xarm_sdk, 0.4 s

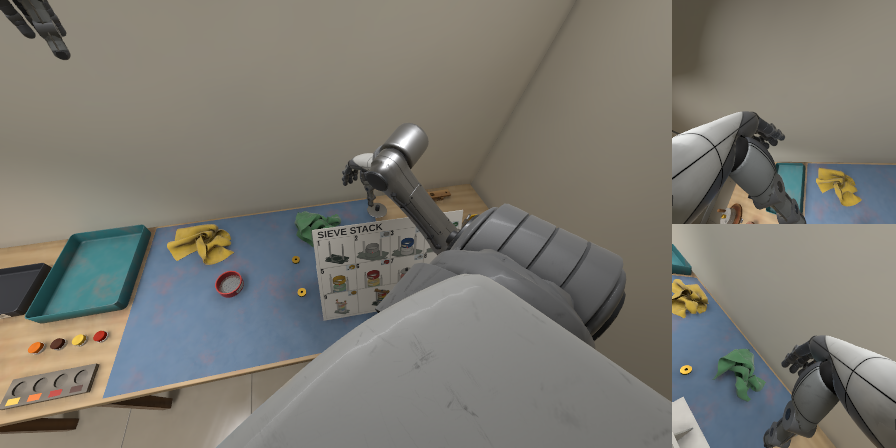R 444 -460 274, 1 3 -100, 98 -20 0, 90, tips 10 -2 134, 25 104 135, 6 104 135, -11 105 131. L 692 -61 670, 0 0 -100, -100 0 0, 104, tips 9 10 133, 25 -112 135, 6 -113 135, -11 -113 131. Base. Head -43 52. Camera 110 -55 783, 45 -43 -79, -69 -73 0
right.set_servo_cartesian([444.3, -459.8, 273.7, 180.0, -1.8, 78.3])
right.set_gripper_position(741)
right.move_thumb(9.9, -2.2, 134.1)
right.move_index(25.3, 104.4, 135.2)
right.move_middle(6.1, 104.4, 135.3)
right.move_ring(-11.3, 105.1, 131.5)
left.set_servo_cartesian([691.9, -60.9, 669.8, 179.9, 0.1, -90.0])
left.set_gripper_position(850)
left.move_thumb(8.8, 9.9, 133.1)
left.move_index(24.9, -112.4, 134.9)
left.move_middle(6.5, -112.6, 135.3)
left.move_ring(-11.3, -113.2, 131.3)
base.move(0.0, 0.0, 0.0)
head.move(-43.4, 51.6)

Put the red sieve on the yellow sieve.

right.set_servo_cartesian([503.1, -370.1, 258.6, 179.9, -1.5, 80.0])
right.set_gripper_position(742)
right.move_thumb(10.1, -2.2, 134.2)
right.move_index(25.3, 103.7, 135.2)
right.move_middle(6.1, 104.6, 135.4)
right.move_ring(-11.3, 105.3, 131.5)
left.set_servo_cartesian([691.8, -61.0, 669.8, 179.9, 0.1, -90.0])
base.move(0.1, 0.1, 0.0)
